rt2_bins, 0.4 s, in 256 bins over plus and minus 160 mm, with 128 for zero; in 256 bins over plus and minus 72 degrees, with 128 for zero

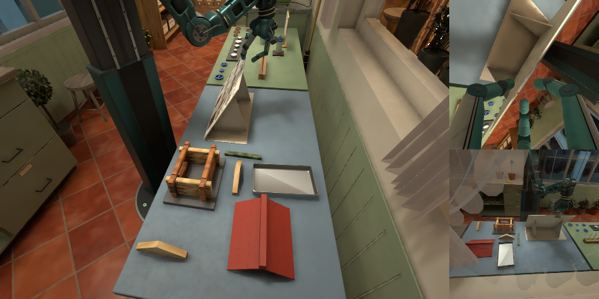R 241 351 295, -38 -22 -90, -77 -45 44, 39, tips 0 -28 152, 24 14 152, -24 14 152. Base. Camera 747 -400 666, -46 53 -71, 77 63 -3

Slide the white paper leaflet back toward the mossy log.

0 127 127 126 128 128 128 186 128 128 128 128 128 128 128 128 128 128 128 128
